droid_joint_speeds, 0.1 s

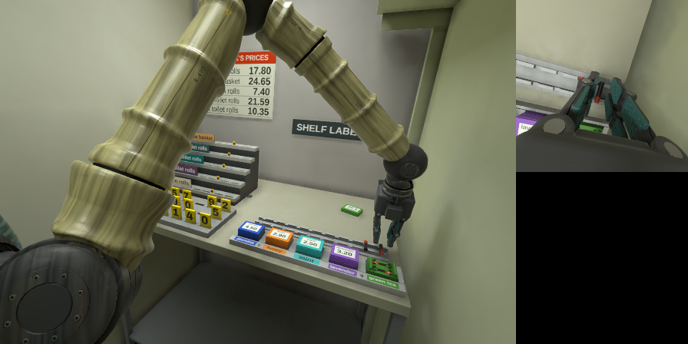R joints 152 24 -83 110 53 -44 -81, 245 -871 899, 19 -16 -97, -63 -77 0, 22. Torso joints 467. Camera -212 -368 1249, 92 -26 -30, -26 -96 4

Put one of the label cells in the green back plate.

[-0.01, 0.06, 0.06, 0.02, 0.06, 0.10, -0.05, 0.80, 0.000]
